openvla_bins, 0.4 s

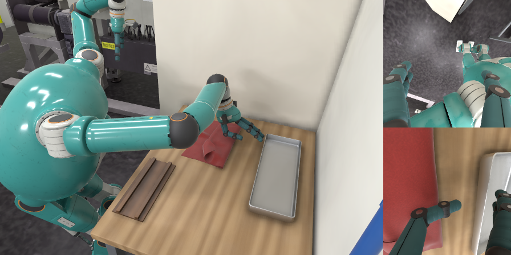R 172 48 1067, 36 83 43, 85 -11 -51, 59, tips 0 15 128, 12 91 138, -12 91 138. L -316 -331 1237, -11 81 58, 14 59 -80, 126, tips 0 75 145, 12 -74 147, -12 -74 147. Base. Camera 1583, 1 -80 -60

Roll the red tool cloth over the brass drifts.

129 138 134 128 128 128 121 128 128 128 128 128 128 128 128 128 128 128 128 128 128 128 255 128 128 128 128 128 128 128 128 128 128 128 128
